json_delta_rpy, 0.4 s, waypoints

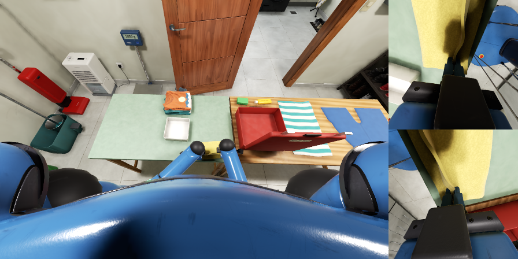R 352 -193 845, 15 -13 -98, 99 0 15, 9. L 342 -23 845, 16 -3 -99, -99 0 -16, 6. Base. Head 0 63. Camera 94 0 1692, 45 0 -89, 0 -100 0

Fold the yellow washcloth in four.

{"right": {"position": {"x": -5.7, "y": -1.8, "z": 1.5}, "rotation": {"roll": -0.2, "pitch": -13.0, "yaw": -0.4}, "grip": 0.07}, "left": {"position": {"x": -5.5, "y": 3.5, "z": 1.6}, "rotation": {"roll": 0.1, "pitch": -11.5, "yaw": 0.0}, "grip": 0.22}, "base": {"forward": 0.3, "left": 0.4, "turn_left": 0.0}, "head": {"pan": 0.1, "tilt": 0.0}}
